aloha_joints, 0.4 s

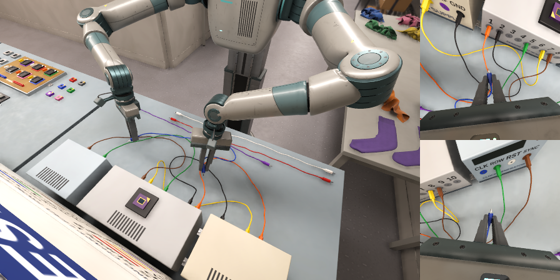R joints 73 44 -89 106 -115 75 -91, 626 -223 105, 21 5 -98, -41 -90 -13, 12. L joints 90 29 -114 106 -111 60 -67, 618 107 105, 23 -8 -97, 46 -87 18, 12. Torso joints 841. Base. Camera 932 290 729, -55 -28 -78, -46 89 1
[1.576, 0.512, -1.994, 1.855, -1.944, 1.050, -1.161, 0.10, 1.270, 0.773, -1.547, 1.847, -2.000, 1.312, -1.586, 0.10, 0.841, 0.000, 0.000, 0.000]

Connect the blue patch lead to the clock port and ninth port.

[1.532, 0.265, -1.919, 1.572, -1.811, 0.972, -1.509, 0.00, 1.291, 0.757, -1.531, 1.625, -1.855, 1.194, -2.089, 0.00, 0.841, 0.000, 0.000, 0.000]
